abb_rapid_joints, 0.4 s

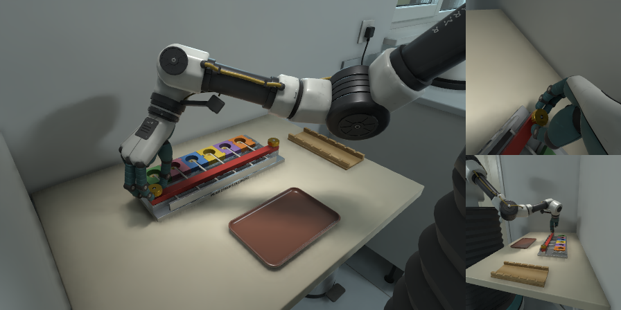R joints 23 28 80 57 -83 -56, 503 -342 60, 0 -1 -100, 60 80 0, 23, tips 15 26 124, 24 64 125, 7 65 125, -10 43 57, -22 42 51. Torso joints 426. Base. Camera 373 118 425, -4 -85 -53, -100 3 2
MoveAbsJ [22.7,28.3,80.5,57.1,-83.1,-55.7], vmax, fine, tool0;
g_MoveTo 23.4;
Set_thumb [15.1,26.3,124.1];
Set_index [23.8,64.2,125.2];
Set_middle [6.6,65.1,125.0];
Set_ring [-9.9,43.0,56.7];
Set_little [-22.2,41.8,51.3];
Set_torso [425.8];
Set_base [0.0,0.0,0.0];

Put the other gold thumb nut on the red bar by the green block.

MoveAbsJ [11.1,20.8,95.6,22.2,-69.0,-1.9], vmax, fine, tool0;
g_MoveTo 8.6;
Set_thumb [15.1,32.3,123.1];
Set_index [22.9,60.9,124.4];
Set_middle [6.6,61.9,123.9];
Set_ring [-9.9,42.1,57.2];
Set_little [-21.2,40.8,52.0];
